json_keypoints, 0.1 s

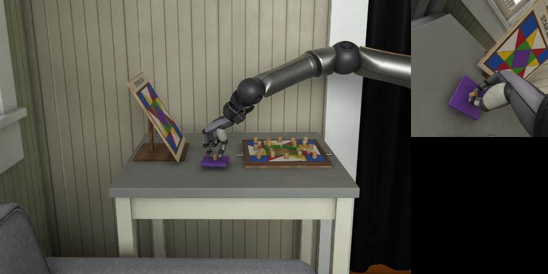R 669 -23 31, 0 0 -100, 99 -11 0, 3, tips 13 26 104, 13 47 105, 6 37 59, -8 34 52. Base. Camera 363 1117 406, 27 -93 -27, -96 -27 -2
{"arm": {"points": [669.3, -23.6, 151.0, 657.9, -21.9, 31.0, 680.9, -24.4, 31.0], "thumb": [12.8, 26.4, 104.1], "index": [13.4, 47.4, 105.2], "middle": [5.6, 36.9, 59.0], "ring": [-8.0, 33.8, 52.1]}, "base": [0.0, 0.0, 0.000]}

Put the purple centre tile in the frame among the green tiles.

{"arm": {"points": [658.5, -32.8, 174.0, 648.6, -30.4, 54.0, 668.3, -34.1, 54.0], "thumb": [13.5, 34.2, 101.7], "index": [14.4, 39.7, 102.4], "middle": [5.6, 36.9, 56.3], "ring": [-8.0, 33.8, 50.5]}}
